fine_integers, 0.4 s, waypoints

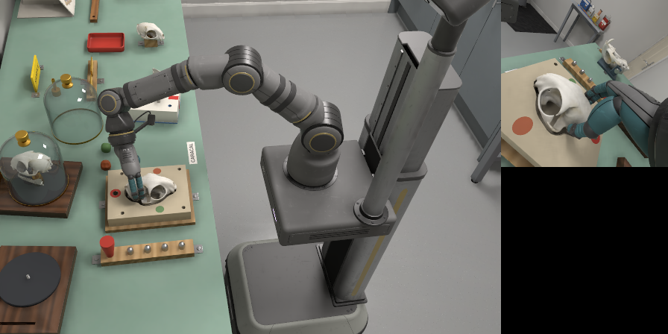R 519 28 64, -7 3 -100, -7 100 4, 48, tips 13 11 104, 20 73 106, 5 69 106. Base. Camera 456 855 1079, -17 -64 -75, -98 17 8
51880,2823,6423,1097,-30735,-566,4751,1346,1094,10410,1955,7307,10607,500,6905,10590,0,0,0

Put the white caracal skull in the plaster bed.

51929,2855,6742,1097,-30776,-566,3340,1344,2994,10110,1943,7153,10613,485,5318,10211,35,16,6
